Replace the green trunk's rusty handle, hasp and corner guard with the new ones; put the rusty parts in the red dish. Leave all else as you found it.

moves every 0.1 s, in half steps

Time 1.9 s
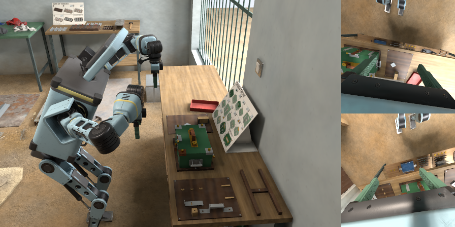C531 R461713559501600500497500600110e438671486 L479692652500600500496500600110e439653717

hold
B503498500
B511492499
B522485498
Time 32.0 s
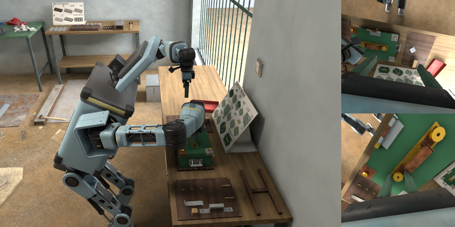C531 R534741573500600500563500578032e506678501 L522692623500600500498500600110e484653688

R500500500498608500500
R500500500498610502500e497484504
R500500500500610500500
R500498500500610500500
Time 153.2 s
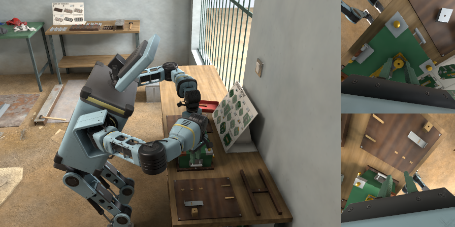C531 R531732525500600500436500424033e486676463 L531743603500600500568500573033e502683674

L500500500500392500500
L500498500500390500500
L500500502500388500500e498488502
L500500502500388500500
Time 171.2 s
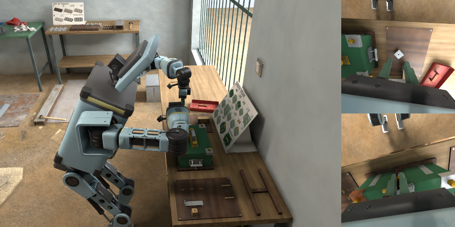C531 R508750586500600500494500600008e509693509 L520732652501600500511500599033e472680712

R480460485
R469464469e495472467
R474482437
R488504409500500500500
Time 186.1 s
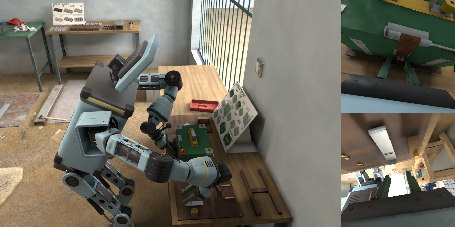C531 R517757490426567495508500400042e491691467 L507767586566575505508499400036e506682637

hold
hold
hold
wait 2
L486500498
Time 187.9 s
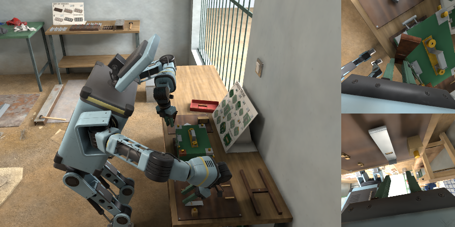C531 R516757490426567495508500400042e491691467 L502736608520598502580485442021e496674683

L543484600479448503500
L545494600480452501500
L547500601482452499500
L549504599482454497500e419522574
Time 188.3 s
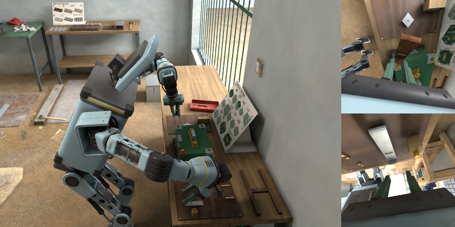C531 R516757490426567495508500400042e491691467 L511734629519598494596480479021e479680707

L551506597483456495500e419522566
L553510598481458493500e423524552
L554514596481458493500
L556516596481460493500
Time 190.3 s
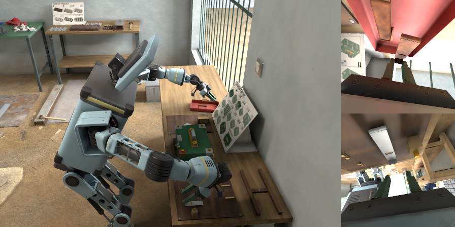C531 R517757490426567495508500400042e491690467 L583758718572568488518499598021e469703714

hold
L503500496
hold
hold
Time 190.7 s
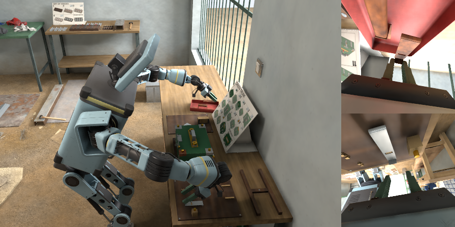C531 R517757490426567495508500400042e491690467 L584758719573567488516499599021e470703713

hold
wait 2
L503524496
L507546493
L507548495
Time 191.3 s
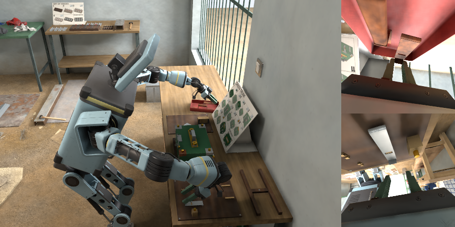C531 R516757490426567495508500400042e491690467 L585763718573567488516500599021e472706712

L502536498500500500513
L500520502
hold
hold
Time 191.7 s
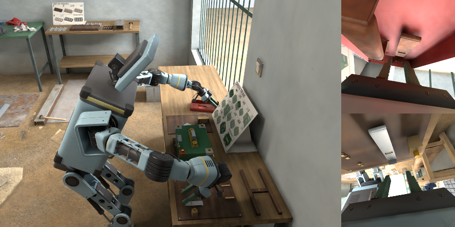C531 R516757490426567495508500400042e491690467 L585768718573567488516500599034e473709710

hold
hold
R501516504 L500472500e496478510
R504530511498500500500 L497446495502502500500e489460518
R503532509 L481432479513514506500
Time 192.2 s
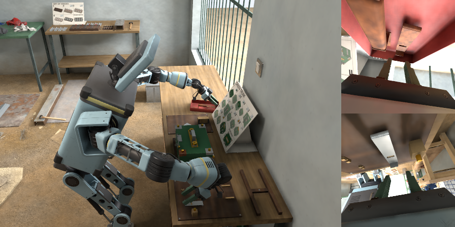C531 R517760491426567494507500400042e492692469 L585763717573567488517499599034e472705712

R501528506 L460434459526528514500
R500526502 L442446442536536518500
R500522500 L436458431540542518500
R500512500 L433466425537544520500
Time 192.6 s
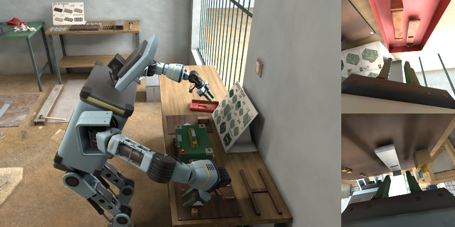C531 R517766492426567494508500400042e493695470 L574750706563577489542479588034e464694718

R502504500500500498460 L433468423533544519500
R502500500500500498460 L434468421529542521500
R500500500500500500465 L432468420527542521500
L432470420525542520500
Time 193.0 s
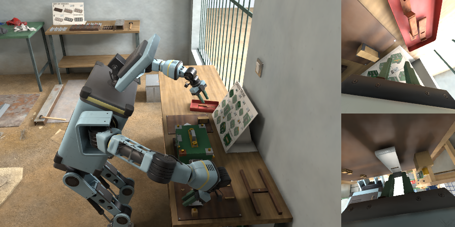C531 R517766492426567494508500400021e493696470 L559743689548587491570468564034e460689720

L432472420523542522500e509474495
L430474418523542524500
L428476420520542526500
L428478420516544527500
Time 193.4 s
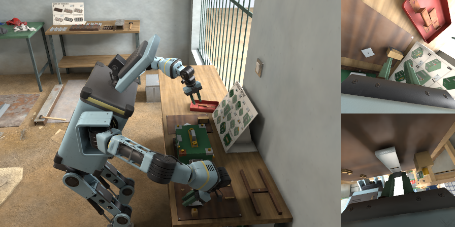C531 R517766492426567494508500400021e493696470 L543738672531595494590473534034e462684719

L426480419516544529500
L424482419513542530500
L427484424511540530500
L439488440508534526500e535480473
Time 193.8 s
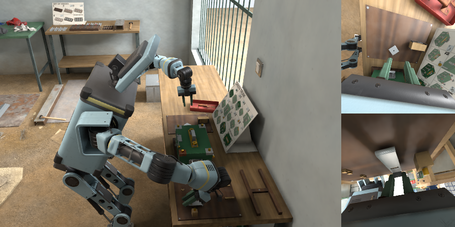C531 R517766492426567494508500400021e493696470 L527734656510600499600490502034e470680714

L454492456505524521500e526484480
L475496476502514512500e516490486
hold
hold
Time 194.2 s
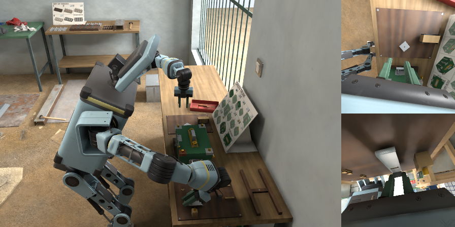C531 R517766492426567494508500400021e493696470 L521732650500600501599500490034e473677711

hold
R500472502500500498500
R499444508501500494500
R491436529499500480500
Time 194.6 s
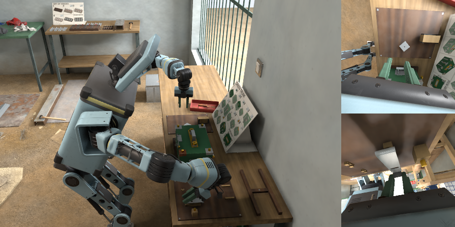C531 R517761493428569494508500400021e492692468 L521733650500600501599500490034e473677711

R484444552497500465500
R479450570499498455500
R477456581498498451500
R478462590496498451500e483454489
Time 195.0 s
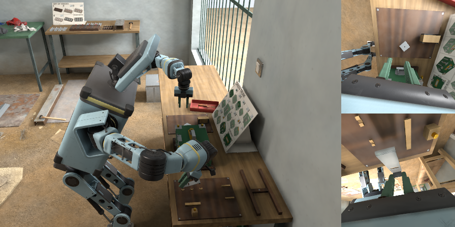C531 R513750507453588491508494400021e485682460 L521733650500600500599500490034e473677711

R477466596496498451500e499458508
R476472601495496453500e514462525 L500500500
R475478603495496455500e529460545
R479484604495496457500
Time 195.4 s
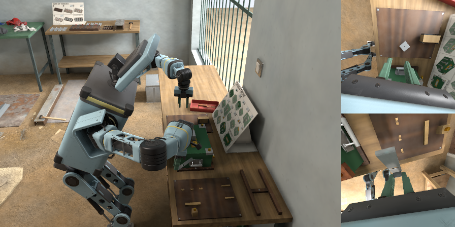C531 R508743528488598486508487401021e487672466 L521733650500600501599500490034e473677711

R479492604495498457500
R481498606497498457500
R481506608499498457500e553472624
R483512609499498457500e548476641
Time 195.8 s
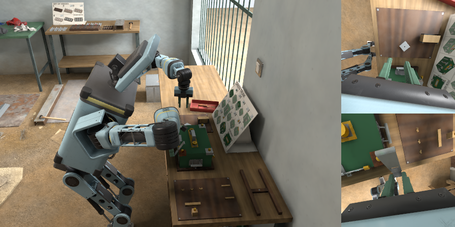C531 R504743552520596483504482402021e499665488 L521733650500600501599500490034e473677711

R485516605501498458500e537488652
R490530602505496456500
R494546598511494457500
R503566585519494458500
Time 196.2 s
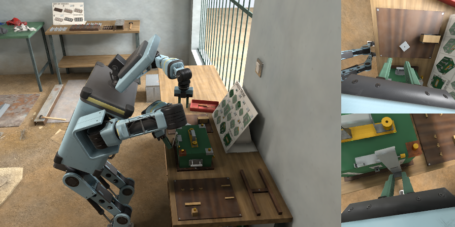C531 R501750574551585487502484401021e506667521 L521733650500600501599500490034e473678711

R510578566524492461500
R511572546525492470500e502560565
R510556528520492479500e500550538
R506534513512496488500e501532516
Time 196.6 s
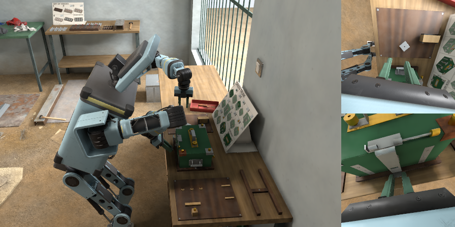C531 R503764586569572503505499400021e507680537 L521732650500600501599500490034e473677711

hold
hold
hold
hold
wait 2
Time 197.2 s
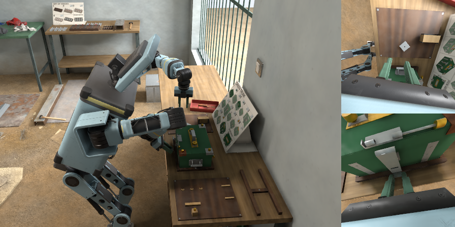C531 R504766586571571505506502400021e507682537 L521733650500600500599500490034e473677711

R502500500
R506500501500498500500
R510500500
R512500500500498500500
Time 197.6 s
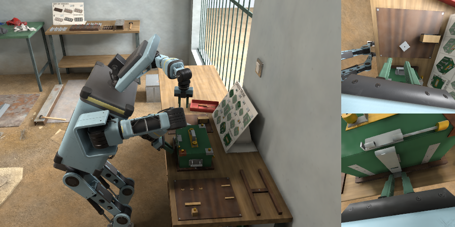C531 R505766586571571506507501400021e507681536 L521733650500600500599500490034e473677711

R510500502
R508500501500496500500
R508500501500494500500
R506500499500492500500
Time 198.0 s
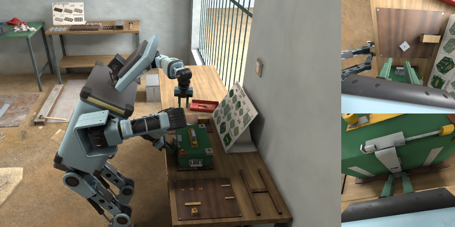C531 R507766586570571508510501401021e507681535 L521733650500600500599500490034e473677711

R502500498500490500500
R500500500500490500500
R500500500500492500500
R500500498500490500500
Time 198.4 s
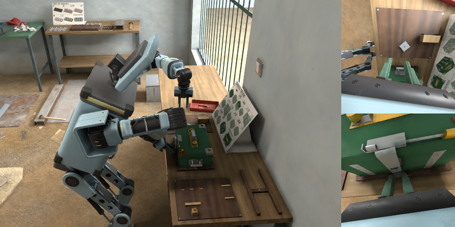C531 R507766586570571513517501402021e507679533 L521733650500600500599500490034e473677711

R500500498500490500500
R500500498500490500500
R500500498500490500500
R502500498500490500500e499486494
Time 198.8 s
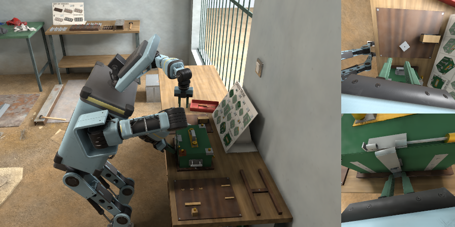C531 R507766586568571519525501403021e508678531 L521733650500600500599500490034e473677711

R502500498500492500500e499490496
hold
hold
R500498500
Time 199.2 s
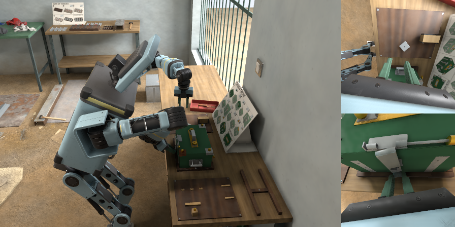C531 R507766586568571520528501404021e507677530 L521733650500600500599500490034e473678711

hold
hold
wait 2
R502498500499502504500
R504498499
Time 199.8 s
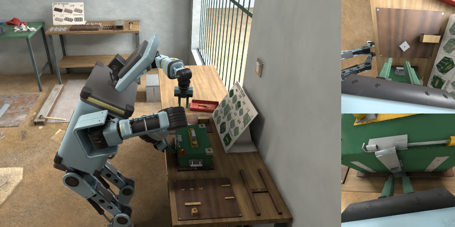C531 R508766586567572520527501404021e507677530 L521733650500600500599500490034e473678711

R504498499499500504500
R502500498499502504500
R502500498500506502500
R502500498500510502500
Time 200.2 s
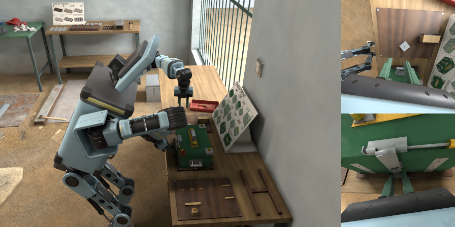C531 R508766586566573518525501403021e507676529 L521733650500600500599500490034e473678711

R500500498500510502500
R500500498500510502500
R498500500500510502500
R500500500500510502500
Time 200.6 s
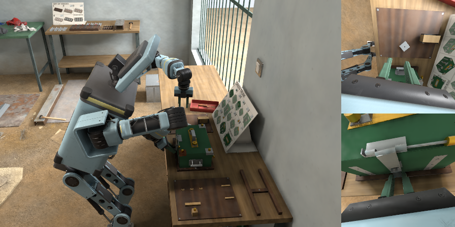C531 R508766586566574513518501402021e507677530 L521733650500600500599500490034e473678711

R500500500500510502500e498498510
R500500500500510502500
R502500500499510504500
R502500500499510504500
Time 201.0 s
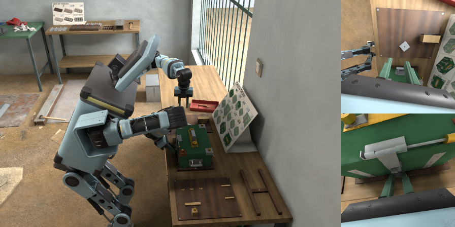C531 R508766586565576507510501401021e507677532 L521733650500600500599500490034e473677711

R504500503502510502500
hold
hold
hold
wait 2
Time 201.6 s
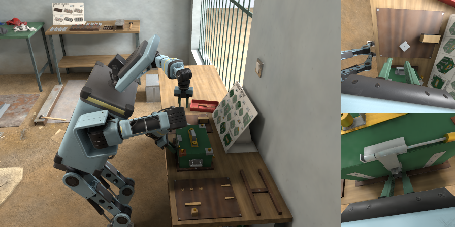C531 R508766586564576506507502400021e507678532 L521733650500600500599500490034e473677711

R500500500500500500512
hold
hold
hold
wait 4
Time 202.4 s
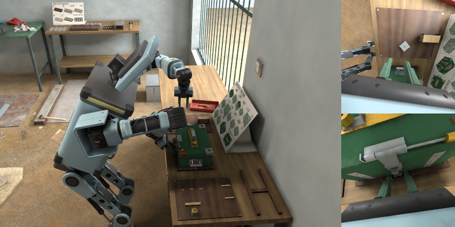C531 R508766586564576506507502400033e507678532 L521733650500600500599500490034e473677711

R492494499498500502500 L500500490500510500492
R477482494 L497500471500530502500
R471478479489492506495 L492498450499552504500
R481486456475482518500 L491498432500570502500
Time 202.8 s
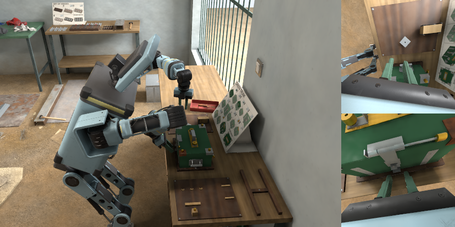C531 R504763584562578504509498400033e507675531 L520732645499600500595501469026e477677708

R492494436463472529500e491446452 L491498420500582502500e550492455
R494498424458464534500e489442444 L491500416500586502500e551490449
R495498420456458535500 L491500416500586502500e549494445
R496498420458452538500 L489502415500584502500
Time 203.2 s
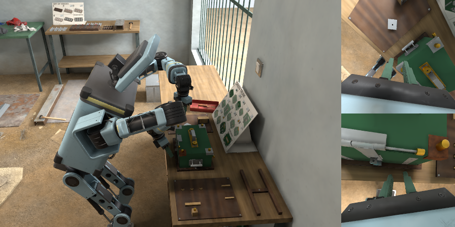C531 R503762569543590491537474411028e505664520 L518732627498600501558502418026e488676697

R498496421461446538500 L489504417497584504500
R500496421465440539500 L489506417497584504500
R504496424470438538500 L491504420498582502500e539500431
R506496424474434534500 L492506422498580502500e535502431
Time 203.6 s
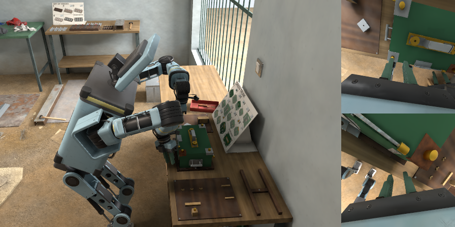C531 R503761552522596480577471444028e501657507 L515733609497600502498502400026e497676682

R510494427481430533500 L492508422498578502500e531504432
R513492429485426530500e481514414 L493508420498578502500
R517496430489422529500e479536402 L495512420498578500500
R519498430492422525500e471532400 L496512420498576500500
